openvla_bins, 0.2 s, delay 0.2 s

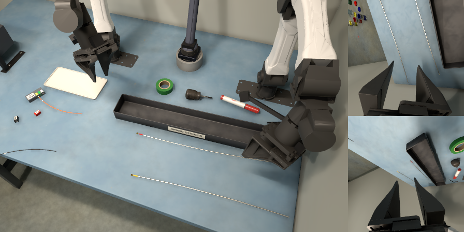R -218 -118 842, 34 85 41, 68 -52 51, 39. L 198 86 738, -33 72 61, 70 -24 67, 56. Camera 1592, -4 -58 -82

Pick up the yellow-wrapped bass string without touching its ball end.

157 122 120 138 114 95 115 126 132 130 114 172 167 160
